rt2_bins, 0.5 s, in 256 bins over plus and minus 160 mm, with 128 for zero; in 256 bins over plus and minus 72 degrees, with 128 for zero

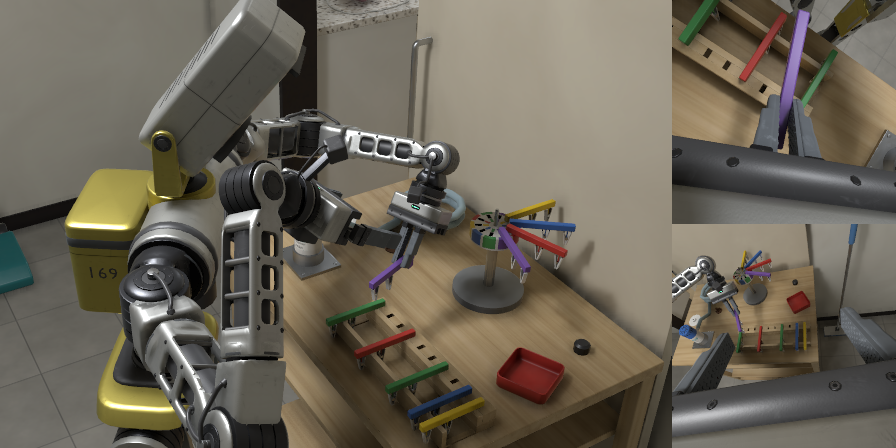R 320 -152 546, 58 60 -55, 70 -72 -5, 110. L 381 286 167, -30 -43 -85, -83 56 0, 11. Base. Camera 368 -1201 1236, -6 83 -55, 100 8 1

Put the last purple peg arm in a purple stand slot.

0 128 128 128 128 128 128 0 179 169 194 128 128 194 255 128 128 128
